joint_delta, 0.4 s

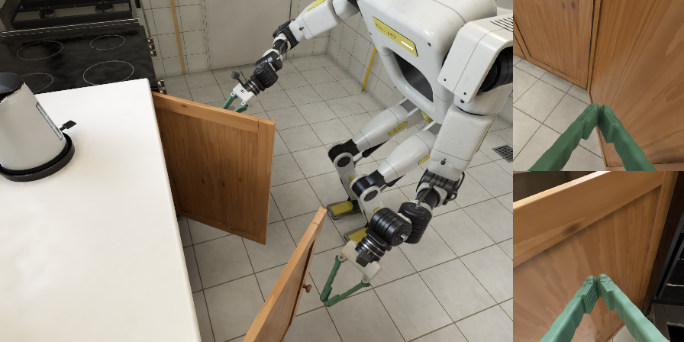R joints 71 43 -59 113 -6 -52 65, 707 -188 754, 83 23 -51, 26 -97 0, 0. L joints 34 5 30 112 -23 -60 18, 606 539 674, 71 26 -65, 34 -94 0, 0. Torso joints 277. Camera 901 781 1494, -24 -65 -72, -95 32 2

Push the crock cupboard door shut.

R475488555521493486465500 L510501511518471496525500 T458
